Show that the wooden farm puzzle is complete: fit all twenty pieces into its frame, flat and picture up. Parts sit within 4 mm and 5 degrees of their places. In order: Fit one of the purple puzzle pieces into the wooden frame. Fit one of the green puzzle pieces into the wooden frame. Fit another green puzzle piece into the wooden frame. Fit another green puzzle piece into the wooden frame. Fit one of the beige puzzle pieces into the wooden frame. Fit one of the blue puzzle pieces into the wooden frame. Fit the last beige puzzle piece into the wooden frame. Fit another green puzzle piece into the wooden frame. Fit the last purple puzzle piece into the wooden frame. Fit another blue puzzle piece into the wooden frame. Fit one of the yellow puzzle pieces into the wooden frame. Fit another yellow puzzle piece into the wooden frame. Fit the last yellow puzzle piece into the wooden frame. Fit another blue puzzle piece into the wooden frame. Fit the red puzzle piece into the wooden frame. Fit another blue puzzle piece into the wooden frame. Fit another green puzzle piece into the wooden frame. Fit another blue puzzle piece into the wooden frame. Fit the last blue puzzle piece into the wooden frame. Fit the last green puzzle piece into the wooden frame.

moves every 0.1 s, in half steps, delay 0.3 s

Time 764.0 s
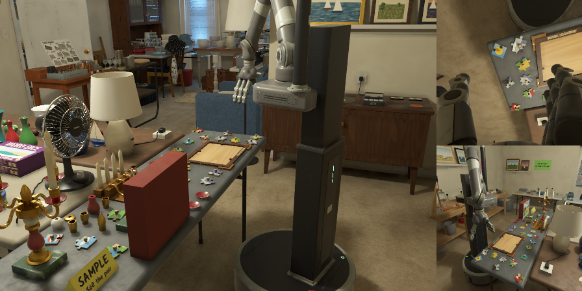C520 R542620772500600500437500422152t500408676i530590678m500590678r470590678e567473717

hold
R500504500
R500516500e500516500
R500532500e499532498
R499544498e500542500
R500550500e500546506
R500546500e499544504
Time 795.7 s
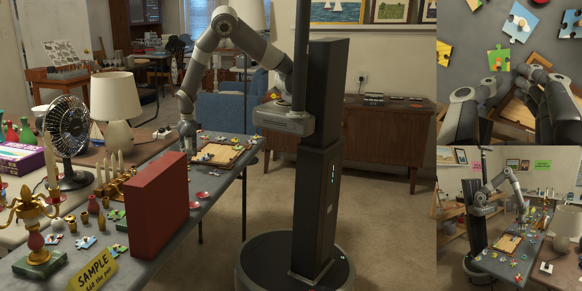C520 R461666670500600500496500600023t500475676i530522678m500522678r470522678e507518634

R500506500
hold
R500500500
hold
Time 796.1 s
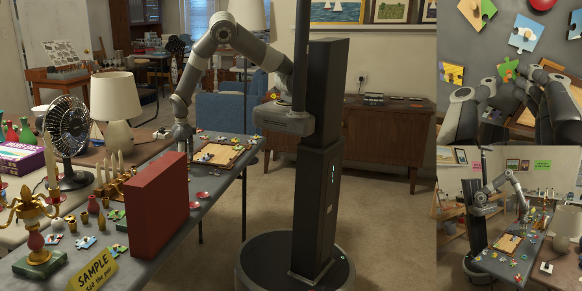C520 R458669666501600500505499600023t500475676i530522678m500522678r470522678e505521632

hold
R501508502t500501500i500499500m500499500r500499500
R501518502t500504499m500497499r500498499
R501522502t500501500m500499500r500499500
R501522502t500503499i500498499m500498499r500498499
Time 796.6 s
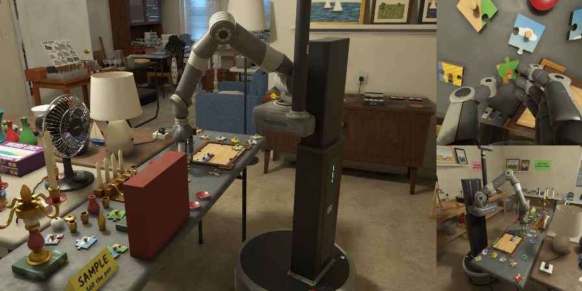C520 R458669666500600500505500600023t500475676i530522678m500522678r470522678e505521632

R500516500t500502500i500497500m500497500r500498500
R500508500t500504500i500496500m500495500r500496500
Ri500496501
Rt500504500i500496500m500495500r500496500
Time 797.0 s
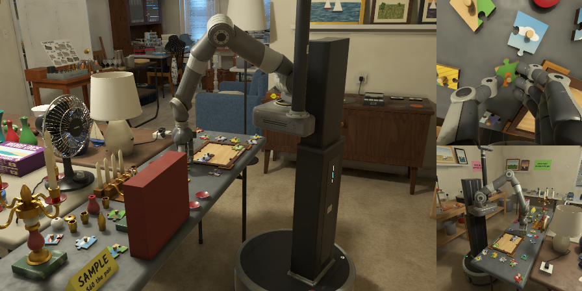C520 R458674666501600500505500600019t500477675i530521678m500520678r470521678e502524633

R500500500t500504500i500495500r500496500
Rt500504500r500496500
Rt500501500i500499500m500499500r500501500
Rt500502499i500500499m500498499r500501500
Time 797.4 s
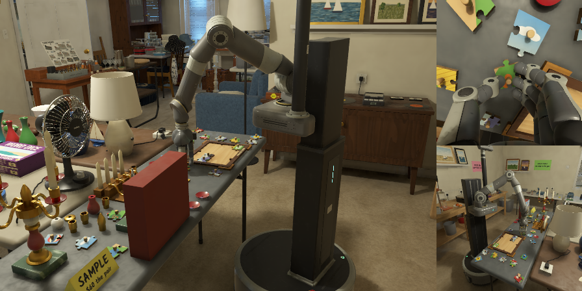C520 R458675666500600500505500600010t500481675i530517678m500515678r470517678e502524633

Rt500501499
R500492500t500503499i500498500m500496499r500498500
R500484500i500498500
R502470501
R508460506500498500500
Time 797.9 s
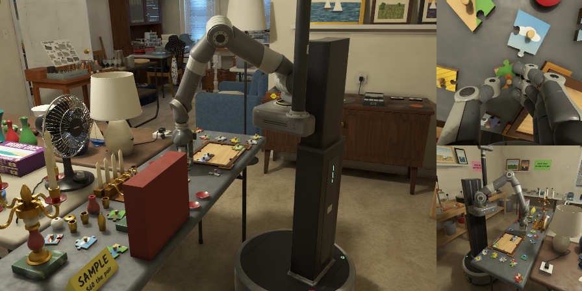C520 R458675666500600500505500600009t500483675i530514677m500515678r470516678e503524633

R521458517500490500500
R537464532500482500500
R557476551500474500500
R577488567500466500500
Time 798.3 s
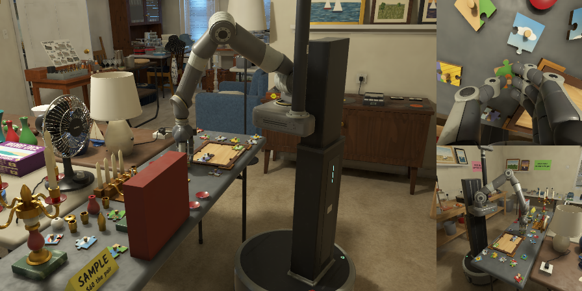C520 R459667667500600500503500600008t500483675i530513677m500514678r470514678e507517634

R590496576499460498500e519462582
R595498579499458498500e521466590
R592500577499458498500e524470593
R588500576499460498500e527474594
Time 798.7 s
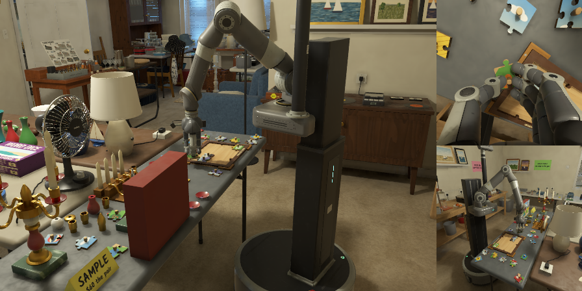C520 R473663679500600500481499598008t500483675i530513677m500514678r470514678e512508649

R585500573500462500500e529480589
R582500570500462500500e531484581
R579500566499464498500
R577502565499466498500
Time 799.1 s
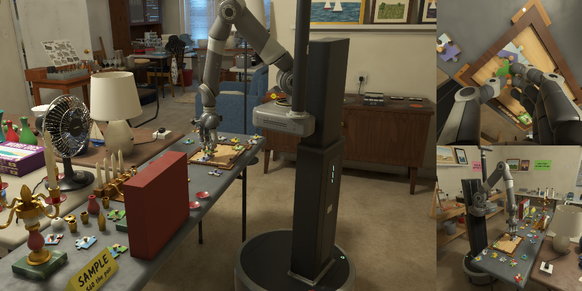C520 R493663697500600500451500587008t500483675i530513677m500514678r470514678e518502670

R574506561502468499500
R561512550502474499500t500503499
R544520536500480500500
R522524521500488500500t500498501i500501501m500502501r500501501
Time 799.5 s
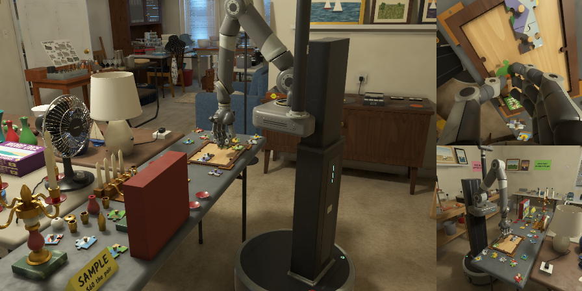C520 R511663712500600500429500570005t500484675i530512677m500512678r470514678e527499689

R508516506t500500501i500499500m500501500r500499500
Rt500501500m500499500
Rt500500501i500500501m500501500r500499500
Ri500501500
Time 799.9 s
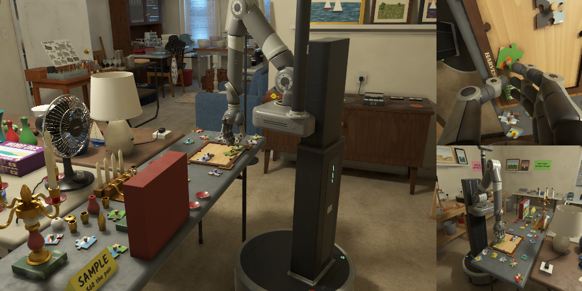C520 R519668718500600500420500560003t500485675i530513678m500512678r470514678e530502699

Rt500496500i500504500m500505500r500503500
R500494500t500490500i500510500m500510500r500509500
R500488500
R500478500
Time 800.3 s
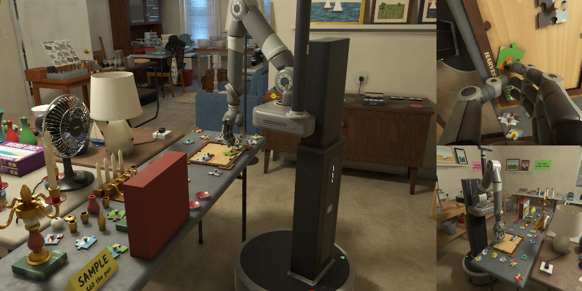C520 R519668718500600501420499560004t500485676i530513678m500513678r470513678e530502699

R499470498
R499472498
R502482499
R501490502
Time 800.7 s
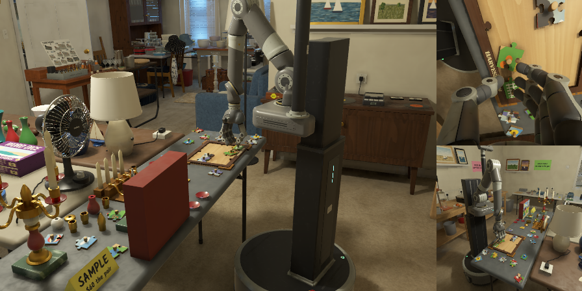C520 R519664718500600501420499560022t500476676i530522678m500522678r470522678e532499694

hold
R500500500
hold
hold
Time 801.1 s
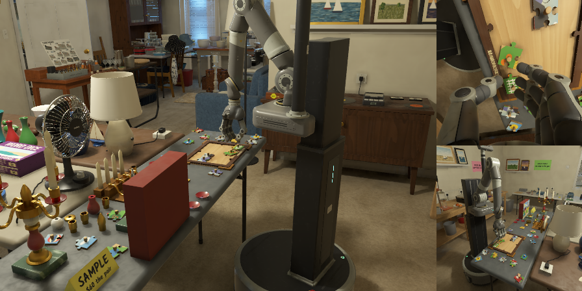C520 R519660718500600501420499560023t500475676i530523678m500522678r470522678e533497691

R497508495500502500500
R493516487500504500500
R487526481500506500500
R481532476498510501500
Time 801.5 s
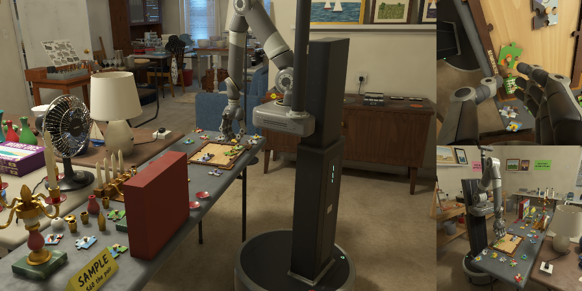C520 R519661718500600501421499561023t500475676i530523678m500522678r470522678e532497692

R484530477498508501500
R487522483500506500500
R491512490
R497504497500502500500
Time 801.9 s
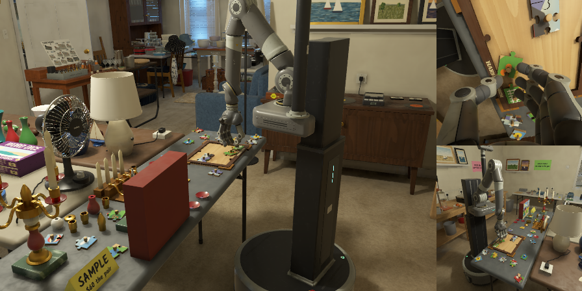C520 R515667713500600500424500565023t500475676i530523678m500522678r470522678e527502694

hold
hold
R501506502t500502500i500498500m500498500r500498500
R501512502m500499500r500499500
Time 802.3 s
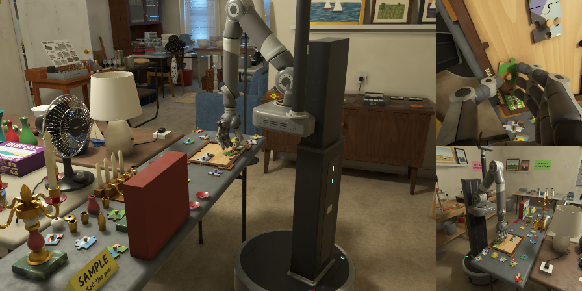C520 R514669712500600500426500567023t500475676i530523678m500522678r470522678e525503694

R501518502t500503500i500496500m500497500r500497500
R500520500i500498500m500499500r500499500
R502514499t500503499i500498499m500498500r500498500
R500508500t500504500i500494500m500496500r500495500
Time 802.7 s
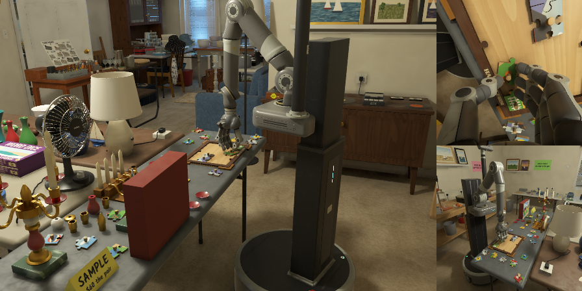C520 R514672712500600500425500567021t500477676i530521678m500521678r470521678e524505697

Rt500504500
Rm500496500r500495500
Rt500499500i500497500m500496500r500496500
Rt500502499i500499499m500500499r500500499
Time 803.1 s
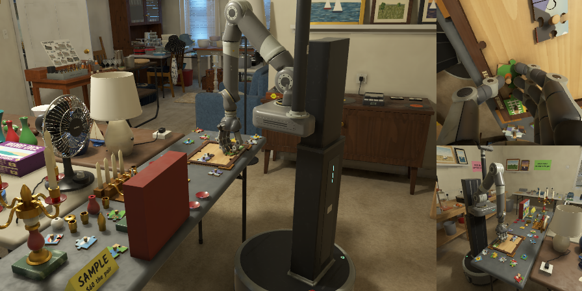C520 R514674712500600500425500567014t500480675i530516678m500517678r470517678e524507700

Rt500503499r500500499
Rt500504499i500498499m500500499r500500499
Rm500499500r500499500
hold
hold
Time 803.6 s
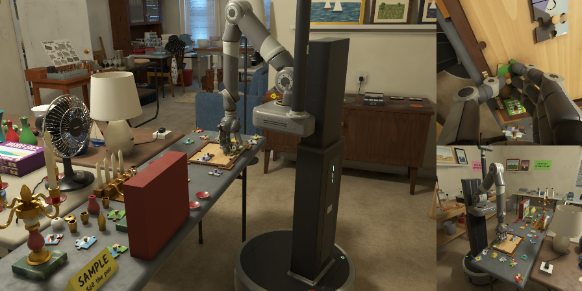C520 R515674712500600500425500567010t500482675i530514677m500516677r470515677e524507700

R500498500
hold
hold
hold
R500492500
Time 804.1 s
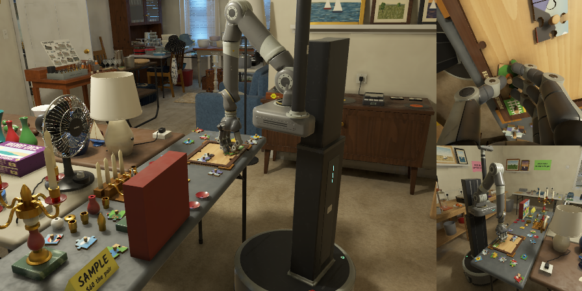C520 R515674712500600500425500567009t500483675i530512677m500516677r470514677e524507700

R500484500
R502472499500498500500
R503464503500494500500
R506462509500484500500
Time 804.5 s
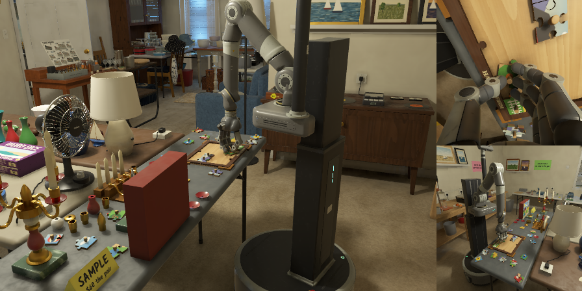C520 R515672712500600500426500567009t500483675i530512677m500516677r470514677e525505698

R510468514500474500500
R514482521500460500500
R519496524499452498500
R516510523499458498500
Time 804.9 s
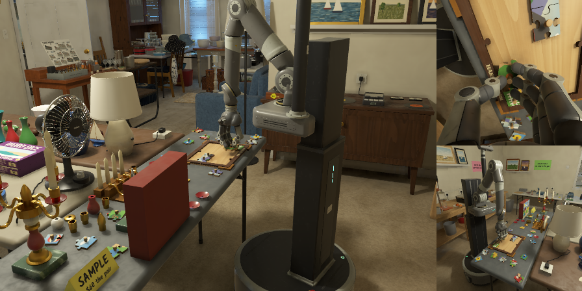C520 R516665713500600500420500560009t500483675i530512677m500516677r470514677e530499692

R510520516500468500500
R507524511500482500500
R503524503500492500500
R500520500
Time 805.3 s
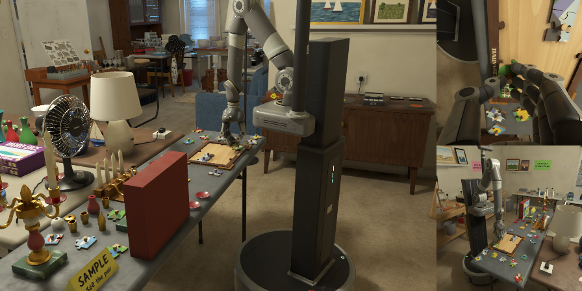C520 R519665718500600500405500531009t500483675i530512677m500516677r470514677e532501699

R500514500m500498500
hold
hold
hold
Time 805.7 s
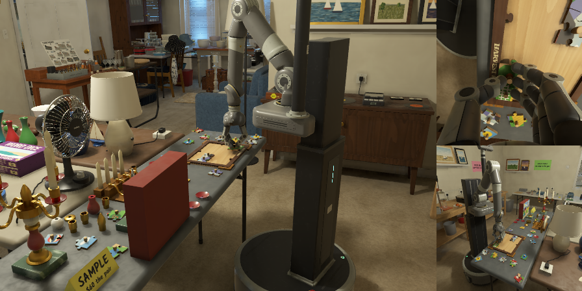C520 R519670719500600500403501525009t500483675i530512677m500516677r470514677e531504703

hold
R500502500501500504500m500498499
R502504499502500506500
R502508499
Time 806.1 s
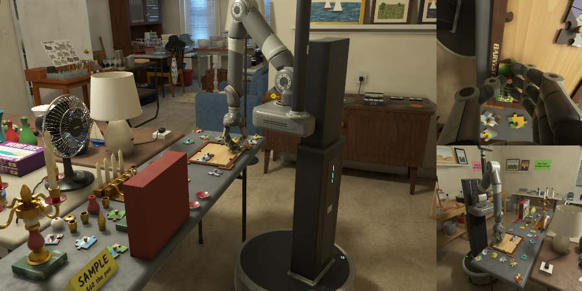C520 R520670719500600500403500525009t500483675i530512677m500516678r470514677e531504703

R499510498m500498499
R498510499
R500508500
R501506502
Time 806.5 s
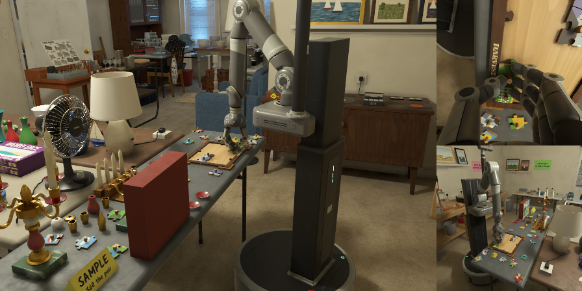C520 R520672719498600500403498525009t500483675i530512677m500515678r470514677e532505707

R501506502
hold
hold
Rt500501500
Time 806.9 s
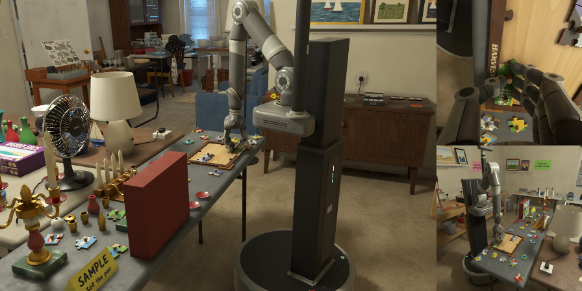C520 R520674719498600500403498525009t500483675i530512677m500515677r470514677e532507708

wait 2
Rt500501500m500499500
Rt500499500i500501500m500501500r500501500
Rt500498500i500503500m500502500r500503500
Rt500496500i500504500m500504500r500504500
Rt500495500i500505500m500505500r500505500
Rt500494500i500507500r500506500
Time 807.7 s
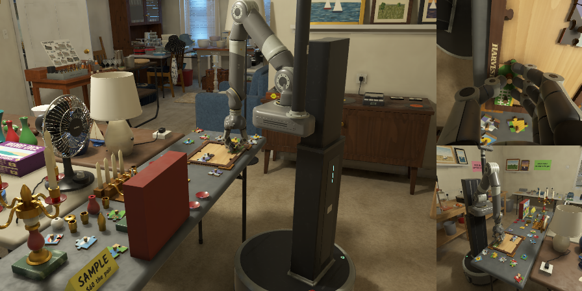C520 R520674719498600500403498525011t500482675i530513677m500516678r470514677e532507708

Ri500506501m500503501r500505501
Rt500496501i500505501
hold
Rm500501500r500501500
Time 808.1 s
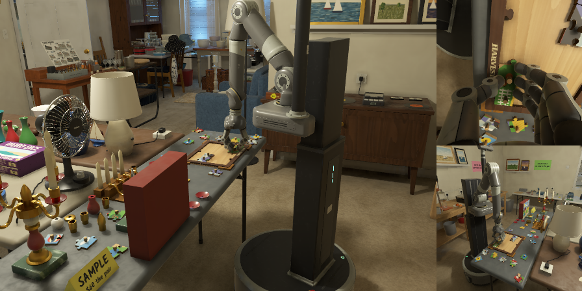C520 R520674719498600500403498525020t500477675i530520677m500521678r470520677e532507708

hold
R500500500t500498500
R500494500
R500488500
R503478503500502500500t500500501
R507470511500506500500t500501500
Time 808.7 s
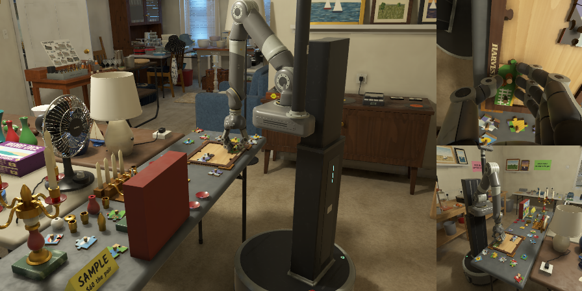C520 R520673719498600500403498525024t500475676i530522678m500522678r470522678e532506708

R517470527500516500500
R530476546499530498500
R545486569499544498500
R555494585499554498500
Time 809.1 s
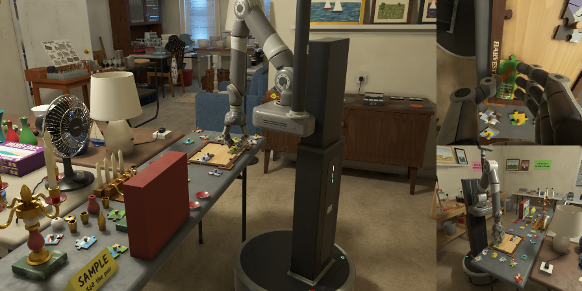C520 R522667721498600501405498531024t500475676i530522678m500523678r470522678e536502704

R561498592499558498500e519512532
R561500594499558498500e513516534
R555504583500552500500e509520535
R547508568500544500500e505522534
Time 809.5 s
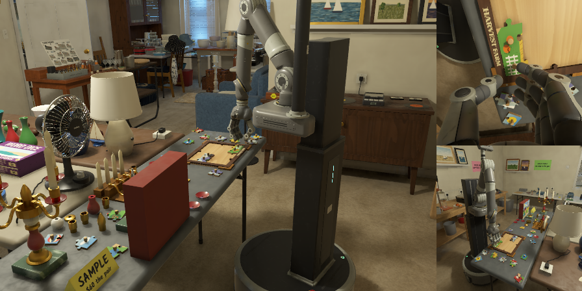C520 R533665739499600501424499565024t500475676i530522678m500523678r470522678e541502710

R531512548499532498500e501520529
R518514528499518498500e499518521
R507512513502508499500e499512513
R502510501e500506506
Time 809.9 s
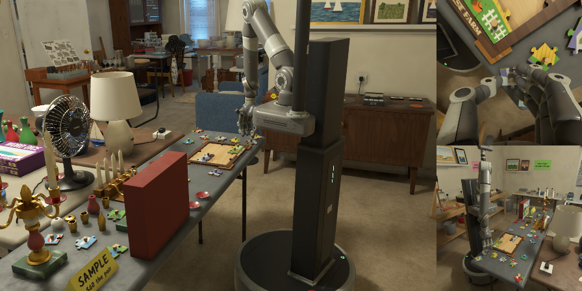C520 R543667755500600499451500587024t500475676i530522678m500523678r470522678e543506717

R500504500
hold
hold
hold
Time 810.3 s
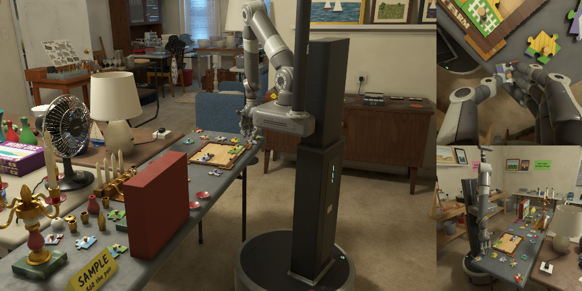C520 R545669756500600500454500589024t500475676i530522678m500523678r470522678e543508719

R498508501t500502500i500499500m500498500r500499500
R499518502t500503499i500498500m500497499
R501522502t500501500i500499500m500499500r500500501
R500520500t500503499i500498499m500498499r500498499
R499514498t500502500i500497500m500497500r500497500
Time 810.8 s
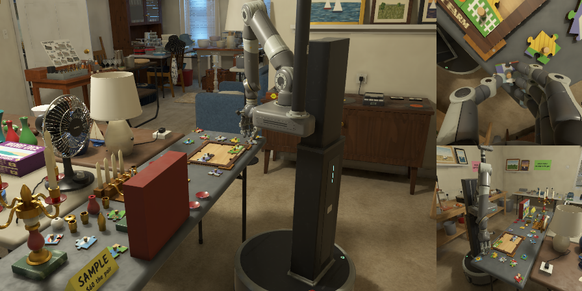C520 R544670756500600500454500589023t500476676i530522678m500522678r470522678e543510721

R500510500t500504500i500496500m500495500r500494500
Rr500496500
R500500500t500504500i500496500m500495500r500495500
Rt500504500i500496500m500496500r500496500
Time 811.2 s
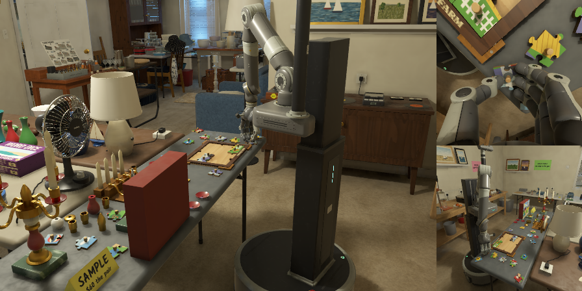C520 R544674756500600500454500589018t500478675i530519678m500519678r470520678e543512724

Ri500496500
Rt500499500i500501500m500499500r500500499
Rt500502499i500500499m500498499r500499499
hold
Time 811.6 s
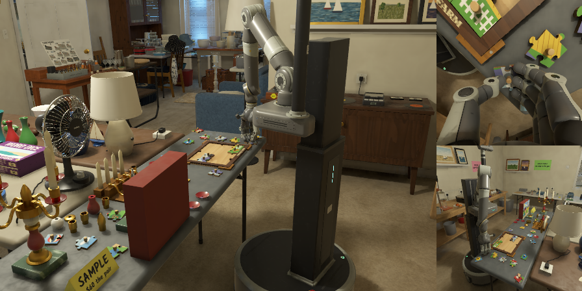C520 R544675757500600500454500589009t500482676i530514678m500515678r470514678e543512724

R500494500t500503499i500499500
R500484500r500499500
R499470498500498500500m500498499
R497462497500496500500
R487460491500488500500m500497499
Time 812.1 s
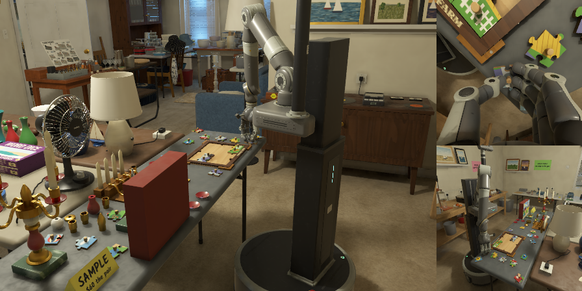C520 R544673757500600500454500589009t500482675i530514677m500514678r470513677e543511722

R477464483498474501500
R461476471498458501500
R449488462499448498500
R441496457501440498500
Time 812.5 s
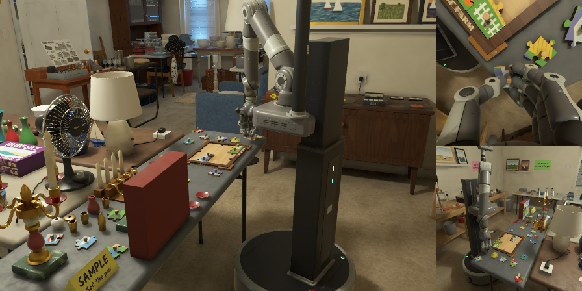C520 R541664754499600500444500583008t500483675i530514678m500514678r470513677e543505715

R438500452500434500500
R438500452498432501500
R437498454498434501500
R434500453500434500500
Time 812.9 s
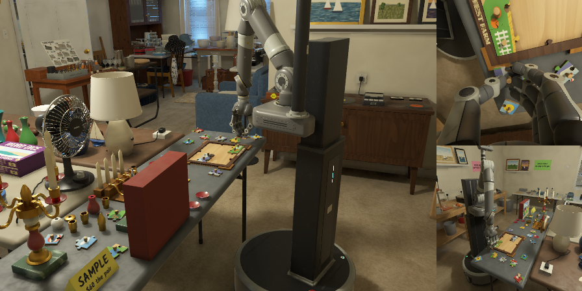C520 R529663745500600500413500550008t500483675i530514678m500514678r470513677e540502709

R436500451501432502500
R438500452501432502500
R438498454500434500500
R436500453500434500500
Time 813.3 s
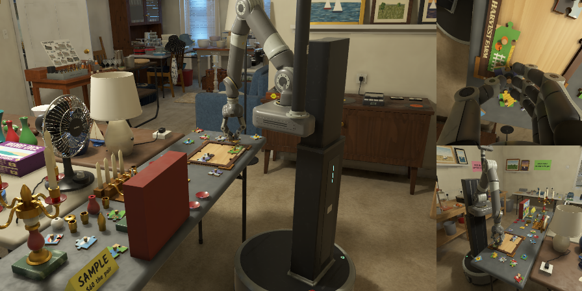C520 R515663734500600500400500499008t500483675i530514678m500514678r470513677e535502704

R436500453498434501500e474506478
R441502455498438501500e474506480
R444504459501442502500e478508487
R456512466501454502500e478514495
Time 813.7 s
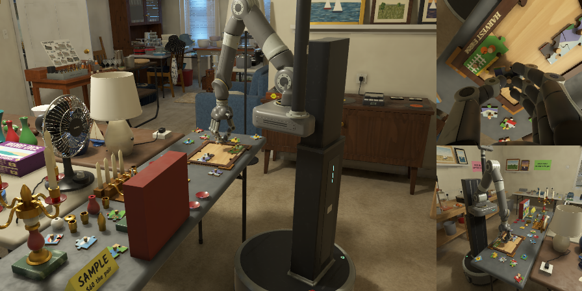C520 R501663724500600500414500449008t500483675i530514678m500514678r470513677e530502699

R469520477500468500500e478518502
R484526488500482500500
R495526495
R498518499
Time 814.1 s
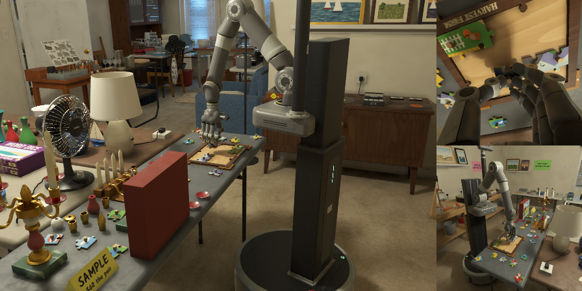C520 R491665716500600500438500422008t500483675i530514678m500514678r470513677e524505697

R500512500
R500506500500498500500
hold
hold
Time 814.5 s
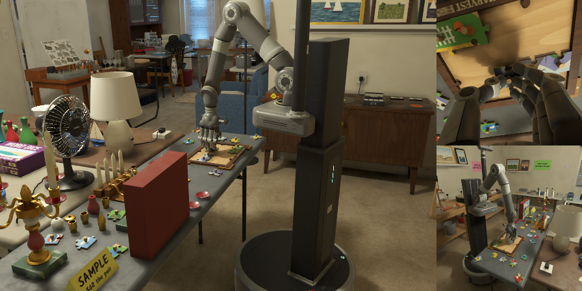C520 R490670715500600500440500420008t500483675i530514678m500514678r470513677e521509699

R504500499
R505500497499498502500
R503502497
R500504500
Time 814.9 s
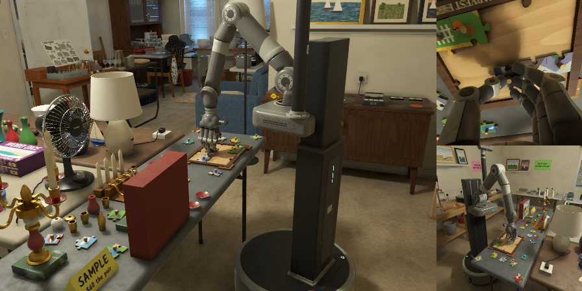C520 R490670715500600500440500420008t500483675i530514678m500514678r470513677e521509699

R499506502
R501506502
R502508499
R500510500
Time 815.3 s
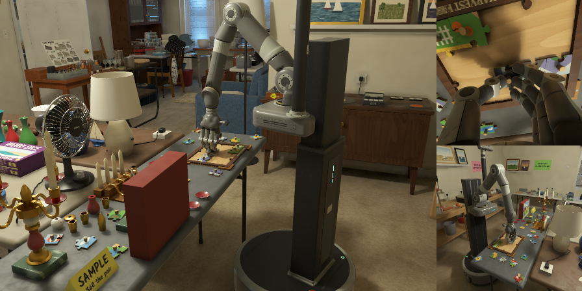C520 R490671715499600499441499419008t500483675i530514678m500514678r470513677e521509700

R500508500
R500504500
R500502500
hold
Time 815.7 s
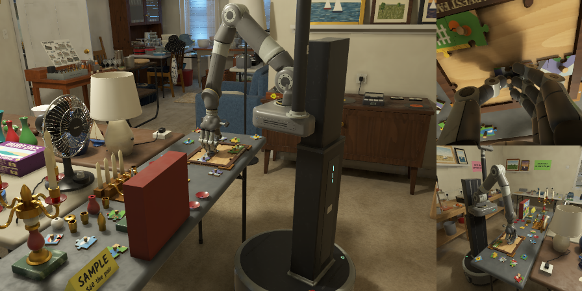C520 R490673715499600499441499419008t500483675i530514678m500514678r470513677e520511701

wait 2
Rt500501500m500499500
Rt500501500m500499500
Rt500498500i500502500m500502500r500502500
Rt500497500i500503500m500503500r500503500
Rt500495500i500505500m500504500r500505500
Rt500494500i500507500m500506500r500507500
Rt500496501m500505500
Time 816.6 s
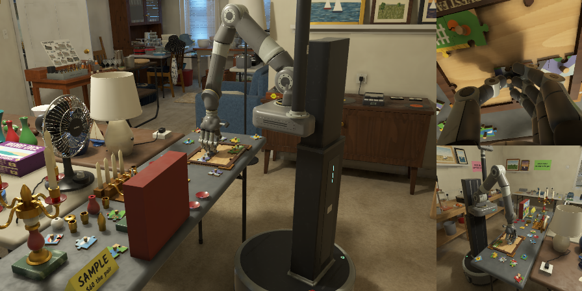C520 R490673715499600499441499419010t500482675i530515678m500515678r470514677e520511701

Rm500504500r500505501
Rt500499500
Rt500499500
hold
